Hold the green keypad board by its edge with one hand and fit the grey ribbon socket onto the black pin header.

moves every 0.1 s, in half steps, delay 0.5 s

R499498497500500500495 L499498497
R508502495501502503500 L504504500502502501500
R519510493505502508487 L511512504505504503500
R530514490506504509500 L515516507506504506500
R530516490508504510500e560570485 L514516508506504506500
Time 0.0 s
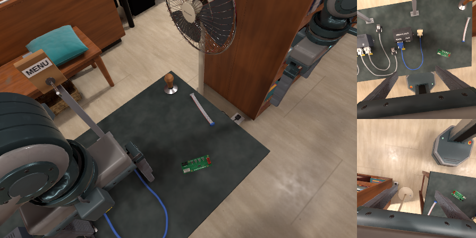C559 R565621343500600500426500433128e639534304 L461603266500600500574500567128e407554203

R528514489506504509500e558576486 L512512507507504504500
R525514489505504508500e551582489 L510514506507504504500
R524514491505502508500e543574486 L509512505
R524514491505502508500e539560482 L509512505505502503500
R524516491506504509483e535542477 L510512506505502503500
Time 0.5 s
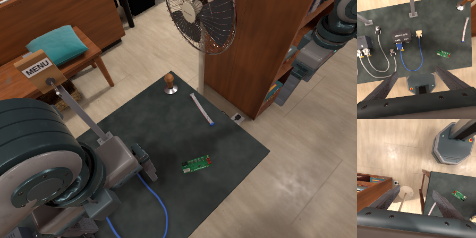C559 R569624342495600503424498435111e647541302 L463606268497600502576500565128e408555205

R520524494510506511500e531502467 L517520510508504507500
R519536495512508514500e529462457 L524528514511508509500
R512544500514508515490e521456461 L529538522514510511500
R484546511512510514500e505508496 L535548528518512513500
R452540522510508511494e492574533 L541552532521512515497
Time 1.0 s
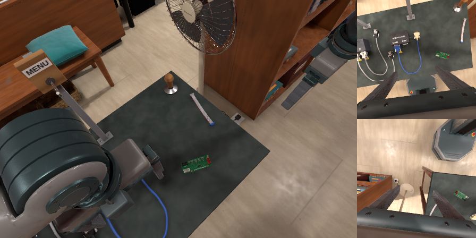C559 R574627341489599507423496436095e658556298 L465609270495600506577500564128e409556206

R437532527506506506500 L536548529521510512500
R440522527503504502500 L532540524515510509500
R448514520503504499500 L525532517514508508500
R450508517501506498494 L524528514512508507500
R443510521 L526532518515508507500
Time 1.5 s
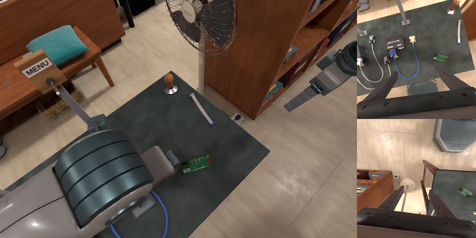C559 R573636342480597516420493440078e661554294 L471617275487598517581501558127e413559212

R427512528501504498500 L530540523518510509500
R409516534500504496494 L536550529522512511497
R395516539501506494500e361590563 L543556533523514512500
R387516539501506494495e365554561 L547558535525514513500
R385516543503506495500e371528555 L548560536525514513500
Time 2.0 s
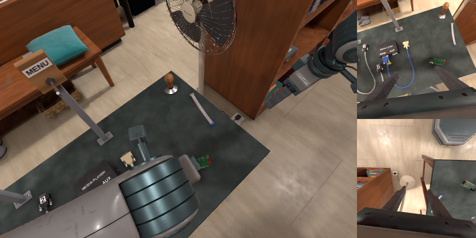C559 R562640348480596518418493443072e652592304 L477625280482594528585500553125e417562217

R387518544502506497494e379512549 L548560536527514514500
R387518544502506497500e377514540 L548562536528516512500
R387520544502506497494e374514534 L547564535529516510500
R387520544502506497500 L545562534527516509500
R388522542502506497495 L542562530525514508500
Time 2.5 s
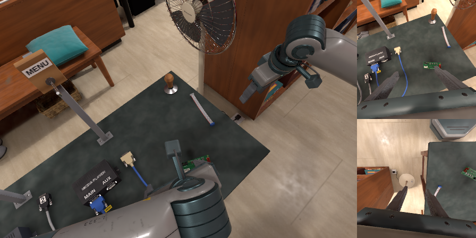C559 R541644356484597518416496446061e625611317 L486637288477587544589500545122e423570225

R391524542 L537558527524512507500e533554520
R397530538501504498496 L531554521522510506497e530550516
R410538537501506498500 L523548516517510506497
R429544529 L515540509514508504500
R454548519503504499500 L507530504510506503500
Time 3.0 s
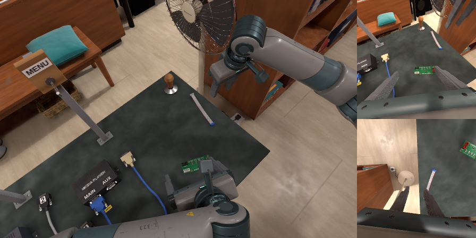C559 R517649365488598518413499450044e599613324 L495650296476575562593500536122e431581231

R477546507504504500500 L504522500
R493536503 L504516498504502500500
R500524500 L502510497
L499506497
R499506497 L499502497502500501500
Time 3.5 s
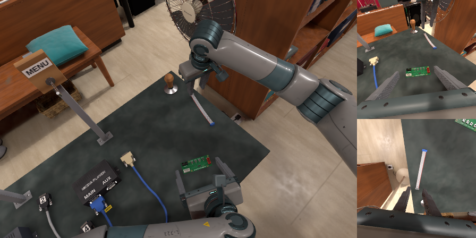C559 R499656373491598518412500453040e578615324 L500660300478566572596500530119e436590233

hold
hold
hold
hold
hold
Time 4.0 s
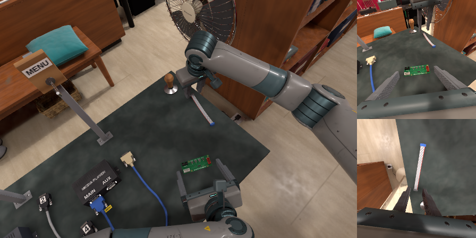C559 R498662373490598520411501454040e578617323 L500663300478564573596500529119e436593233

R502496497
R501494494 L499496495
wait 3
R501506503500500500493 L499504502500500500497
R499516509500500500489 L498510508500500500496
R499524509 L498516511e500504500
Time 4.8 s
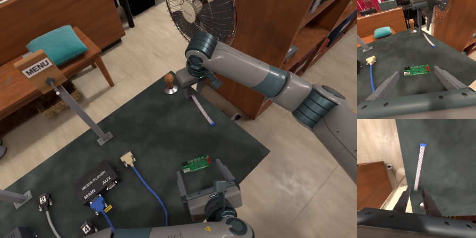C559 R498662373490598520411501454040e578618323 L500663300478564573596500529119e436593233

R498524508 L498516511
R498518503 L498512508500502500500
R499514502 L499510506500502500497
L497506505
R501504498 L498504503
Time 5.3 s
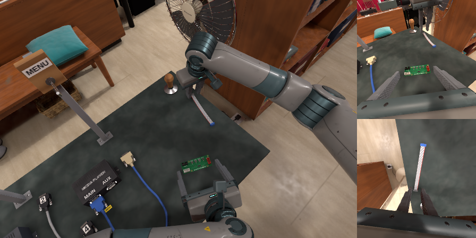C559 R498664374490598520411501454029e578618323 L500664300478564573596500529115e436594233

L499502502
hold
hold
hold
R499498497500500500471 L501498498501500498484
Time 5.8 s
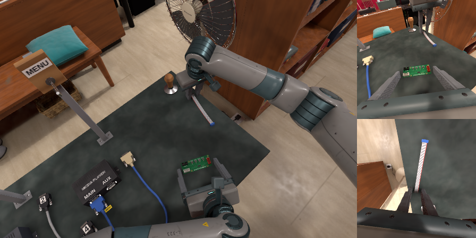C559 R498667375490598520411501454029e578619322 L499667302478564573596500528112e437595233

hold
hold
L499498497500500500500
L499498497500500500496
hold
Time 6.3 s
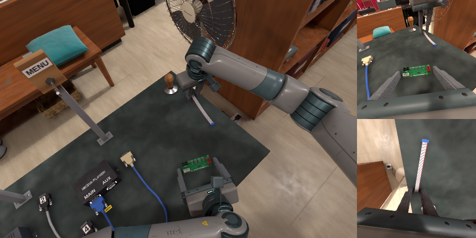C559 R498668375490598520411501454015e578619322 L499667303478564574596500528100e437595233

hold
R500486496500494500500
R501476491500486500500
R500468484500474500500
R498470476498466499500
R492476467497458498500
R488484462497454498500
R485490458498452496500
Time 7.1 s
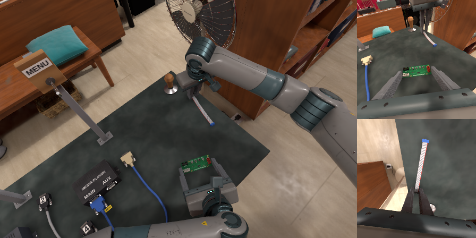C559 R498667375490598519413501451016e578619322 L499667303479564574596500528099e437595233

R485492456498452496500
R485492456498452496500
R485492456497452498500
R484492457497452498500
R484494457498452496500
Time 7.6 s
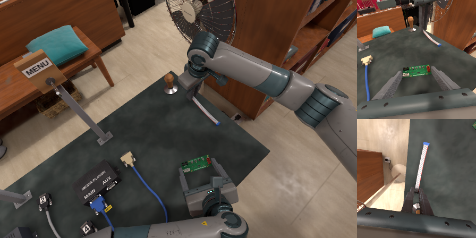C559 R496663369486598514430501428016e580617323 L499667303479564574596500528099e436595233

R484494457498452496500
R485494456498452496500
R485492456499452497500
R485492456499452497500
R485494456499452497500
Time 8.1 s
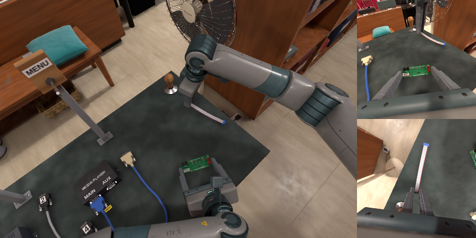C559 R493661360484599508459501409016e580616324 L499667303479564574596500528099e436595233

R485494456498452496500
R484492457500452496500
R485492458500452496500
R486494457500452496500
R488494458500452496500
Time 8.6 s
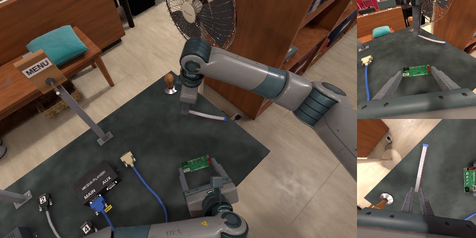C559 R490661351485599502493501400016e578615324 L499667303479564574596500528099e437595233

R489494456500452496500e485490502
R494496456502452497500
R498496457502452497500
R501498456501452498500
R503498457501452498500
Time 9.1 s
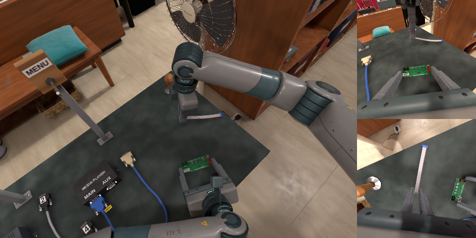C559 R487660343489599497528500404016e574614324 L499667303479564574596500528099e437595233

R503498457502452497500e497484505
R504498455502452497500e498474508
R503496457502452497500e498474508
R504496455501452498500
R503498457501452498500
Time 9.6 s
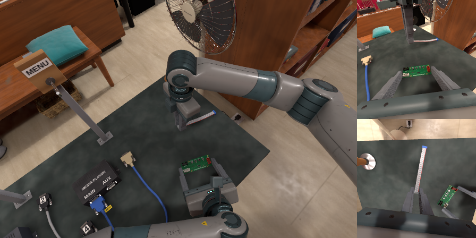C559 R486660334492600495559501420016e573613324 L499667303479564574596500528099e437595233

R503498457502452497500
R503498457504452498500
R504498455504452498500
R504498455503452499500e495486504
R503498457503452499500e496474507
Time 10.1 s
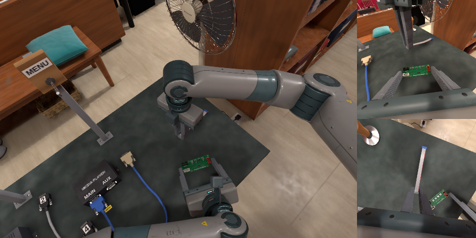C559 R487660326496600495583501445016e573609326 L499667303479564574596500528099e437595233

R504498458503452499500e496474507
R503496457503452499500
R504498455503452499500
R503498457503454499500
R503500460503456499500
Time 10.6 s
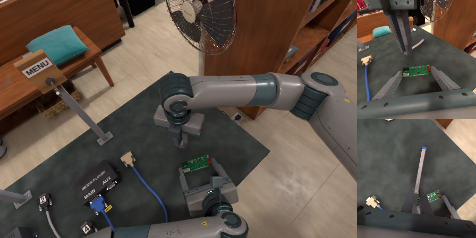C559 R488660317499600497597500477016e571607326 L499667303479564574596500528099e437595233

R502504469503462499500
R502508478502470501500
R501512487500478500500
R501512491500486500500
R500510496500492500500
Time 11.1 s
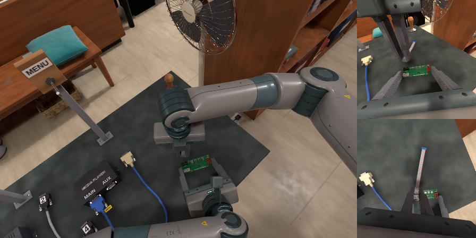C559 R488660309500600499599500511016e570605327 L499667303479564574596500528099e437595233

R499506497502496501500
hold
hold
hold
hold
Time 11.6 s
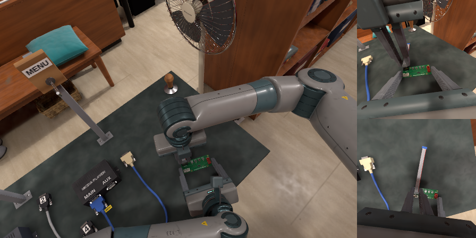C559 R488662306500600500596500527016e570606326 L499667303479564573596500528099e437595233

R499500497
R499504497
hold
R499504497
R499502497
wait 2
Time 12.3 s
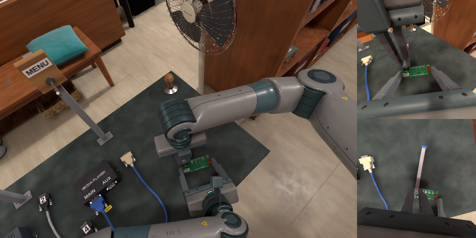C559 R488663306500600500596500528016e570606326 L499667303479564574596500528099e437595233

hold
R502500497498500499500
R502500497497500498500
R502500497
R502500497497500498500
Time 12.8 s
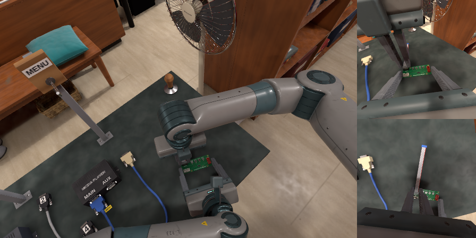C559 R488664306500600500596500528016e570607326 L499667303479564574596500528099e437595233

hold
hold
hold
hold
R499500497
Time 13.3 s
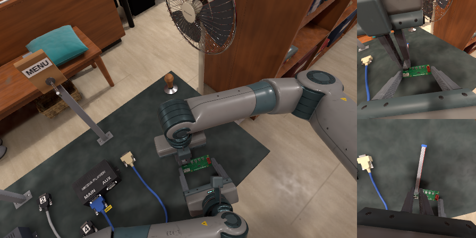C559 R488664306500600498596500528016e570607326 L499667303479564574596500528099e437595233

R499504497
R499506497
R501508498
R501510498
R501514498
R501516498
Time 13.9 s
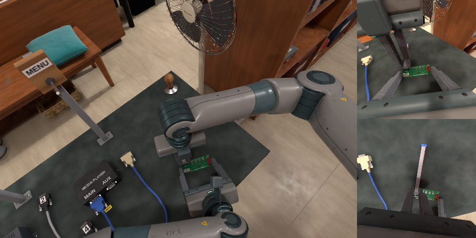C559 R489665306501600498596500528016e570607326 L499667303479564574596500528099e437595233

R502520497
R502524497
R502526497
R500526496
hold
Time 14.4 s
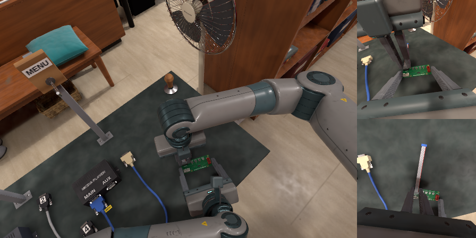C559 R488665306501600497596500528016e570607326 L499667303479564574596500528099e437595233

R500526496
hold
hold
R502512497
R501500498
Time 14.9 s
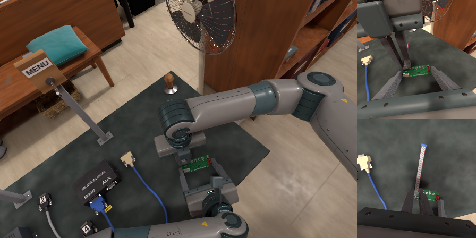C559 R488665306501600497596500528016e570608326 L499667303479564574596500528099e436595233

R501496498
hold
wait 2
R501498498
R501502498
R501506498
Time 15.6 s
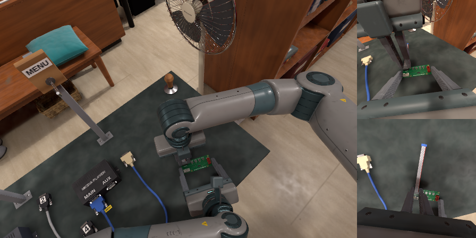C559 R488665306501600497596500528016e570608326 L499667303479564574596500528099e437595233

R499508497
hold
hold
hold
hold
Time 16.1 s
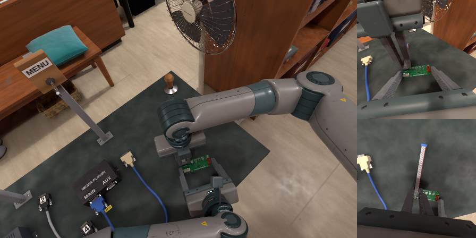C559 R488665306501600497596500528016e570608326 L499667303479564574596500528099e436595233

R501506498
R500504500
hold
R500506500
hold
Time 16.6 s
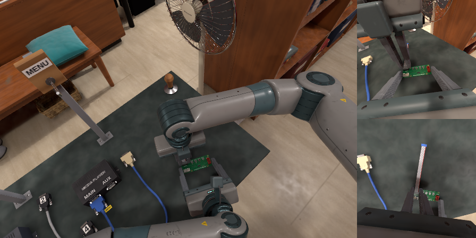C559 R488665306501600498596500528016e570608326 L499667303479564574596500528099e437595233

R500508500
hold
hold
R500500496503500502500
R500494496506500501500
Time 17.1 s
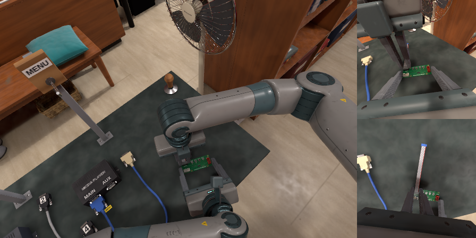C559 R488665307501600497596500528016e570608326 L499667303479564574596500528099e437595233

R500492496510500503500
R500492496514500504500
R500492496514500504500
R500494496514500504500
R499498497
hold
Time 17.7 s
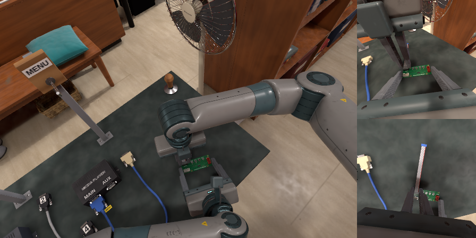C559 R488665306500600499596500528016e570608326 L499667303479564574596500528099e437595233

hold
hold
hold
hold
R500500496
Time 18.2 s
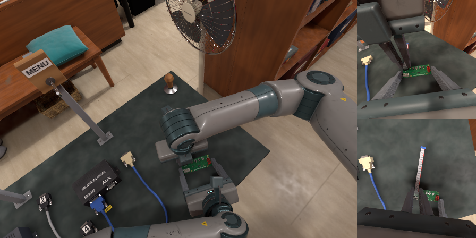C559 R488665306497600508596500528016e570607326 L499667303479564574596500528099e437595233

hold
hold
R499500497
hold
hold
hold
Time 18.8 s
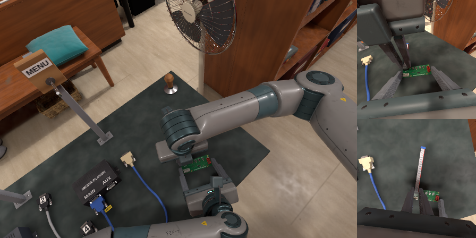C559 R488665306497600508596500528016e570607326 L499667303479564573596500528099e437595233

hold
R499500497
hold
hold
R499502497
hold
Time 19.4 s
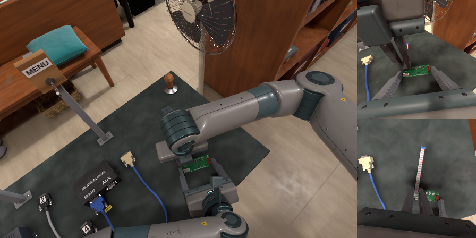C559 R488665306498600508596500528016e570607326 L499667303479564573596500528099e437595233

R501504498
R501504498
R501508498
R499510497
R499512497
R499512497
hold
R499510497
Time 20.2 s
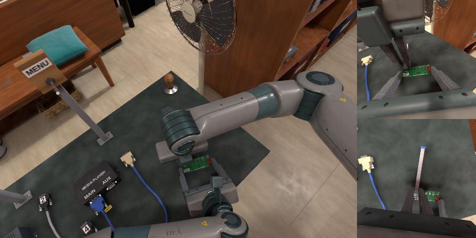C559 R488665306497600508596500528016e570608326 L499667303479564573596500528099e437595233

hold
hold
R499514497
R500516496
R500520496
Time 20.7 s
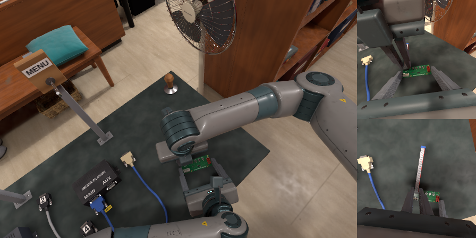C559 R488666306498600508596500528016e570608326 L499667303479564574596500528099e437595233

R500520496
hold
hold
hold
R499510497
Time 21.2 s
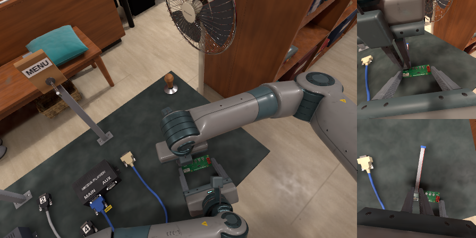C559 R488666306498600508596500528016e570608326 L499667303479564574596500528099e437595233

R500502496500500500510
R500500496500500500508
hold
hold
R501494498500500500500
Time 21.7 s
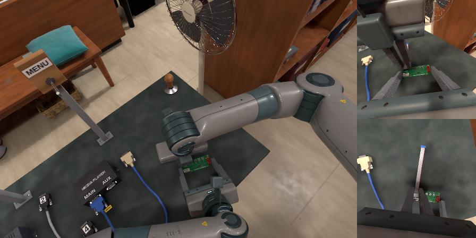C559 R488667306497600508596500528016e570608326 L499667303479564574596500528099e437595233

R501494498492500498500
R499494497484500495500
R499494497484500495500
hold
hold
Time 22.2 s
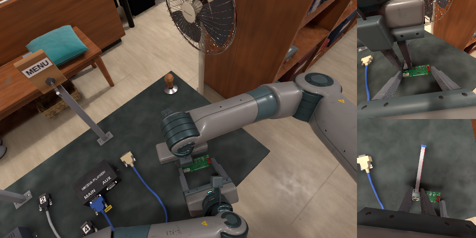C559 R488667306497600508596500528024e570609326 L499667303479564574596500528099e437595233

hold
hold
R499498497500500500476
hold
hold
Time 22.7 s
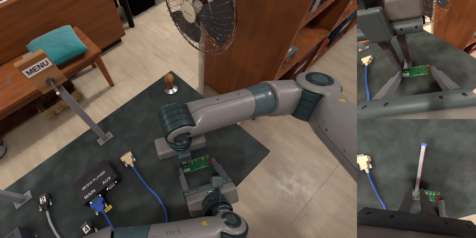C559 R488666306500600500596500528024e570608326 L499667303479564574596500528099e437595233

hold
hold
hold
R501502498
R501506498
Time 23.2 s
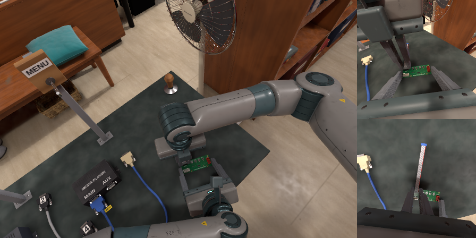C559 R488666306500600500596500528016e570608326 L499667303479564573596500528099e437595233

R501510498
R501514498
R500518496
R500520496
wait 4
R502508497
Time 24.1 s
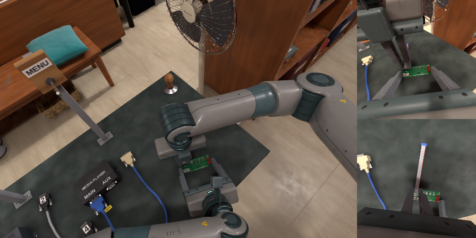C559 R488667306500600500596500528016e570608326 L499667303478564574596500528099e437595233

R502502497
R502498497
R502496497
R499494497
hold
R499494497
hold
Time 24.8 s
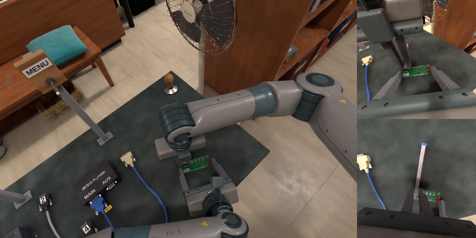C559 R488667306500600500596500528016e570609326 L499667303478564574596500528099e437595233

hold
hold
hold
hold
R499494497
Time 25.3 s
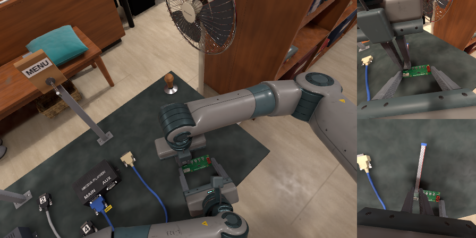C559 R488666306500600500596500528016e570608326 L499667303478564574596500528099e437595233

hold
hold
R499504497
R499512497
R501508498
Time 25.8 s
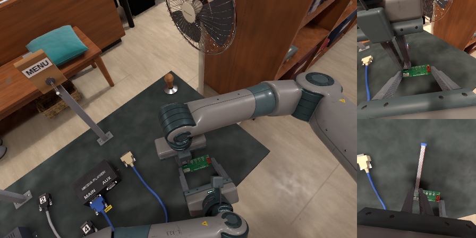C559 R488666306500600500596500528016e570608326 L499667303478564574596500528099e437595233

R501500498500502500512
R501498498
hold
hold
R500494496502500501503 L501498498500500500517
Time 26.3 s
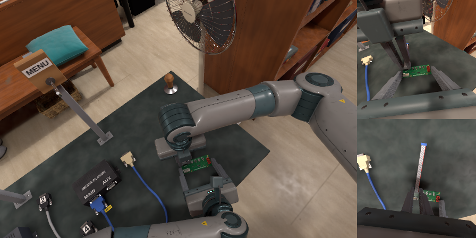C559 R488667306500600500596500528016e570609326 L499667303479564573596500528099e437595233

R499486497
R499472497500500500507 L499496497
R499450497 L501486491
R499432497500500500505 L504474481500500500503
R499426497 L509454466e495472501
